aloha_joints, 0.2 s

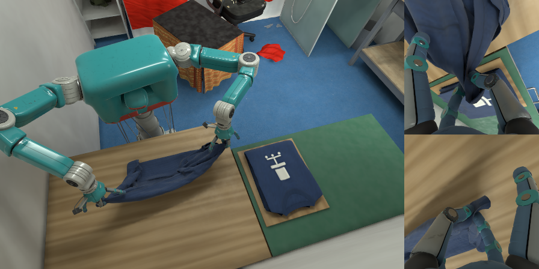R joints 118 65 -124 103 -74 53 49, 509 -292 187, 21 -1 -98, -98 -1 -21, 0, tips 0 -4 124, 75 0 122, 0 10 123, -85 0 117. L joints 75 69 -64 110 -96 85 -122, 485 283 184, 21 0 -98, -98 -2 -21, 0, tips 0 2 123, 75 0 122, 0 -11 123, -75 0 122. Torso joints 415. Base. Camera 890 -30 1132, -45 22 -86, 43 90 0
[1.308, 1.200, -1.111, 1.915, -1.676, 1.475, -2.125, 0.00, 0.000, 0.002, 0.123, 0.075, 0.000, 0.122, 0.000, -0.011, 0.123, -0.075, 0.000, 0.122, 2.060, 1.130, -2.156, 1.804, -1.290, 0.926, 0.864, 0.00, 0.000, -0.004, 0.124, 0.075, 0.000, 0.122, 0.000, 0.010, 0.123, -0.085, 0.000, 0.117, 0.415, 0.000, 0.000, 0.000]

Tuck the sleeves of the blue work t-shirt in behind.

[1.337, 1.202, -1.094, 1.885, -1.670, 1.486, -2.155, 0.00, 0.000, -0.029, 0.094, 0.075, 0.000, 0.122, 0.000, 0.029, 0.081, -0.075, 0.000, 0.122, 2.089, 1.144, -2.139, 1.793, -1.285, 0.950, 0.853, 0.00, 0.000, 0.028, 0.094, 0.075, 0.000, 0.122, 0.000, -0.031, 0.080, -0.085, 0.000, 0.118, 0.415, 0.000, 0.000, 0.000]
